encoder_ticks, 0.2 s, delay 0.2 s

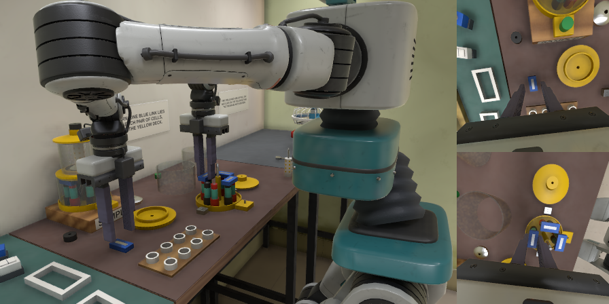R joints 104 10 -113 96 -77 69 -8, 411 1 79, 0 0 -100, -100 0 0, 24. L joints 97 60 -111 108 -92 74 -132, 431 302 43, 0 0 -100, 2 -100 0, 43. Torso joints 307. Base. Camera -83 740 367, 48 -84 -25, -87 -49 -2
3235,2157,767,3145,1171,2833,1955,24,3147,2733,781,3274,1005,2888,551,43,307,0,0,2048

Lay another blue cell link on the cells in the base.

3235,2156,767,3144,1171,2833,1955,21,3111,2722,771,3258,980,2854,553,43,307,0,0,2048
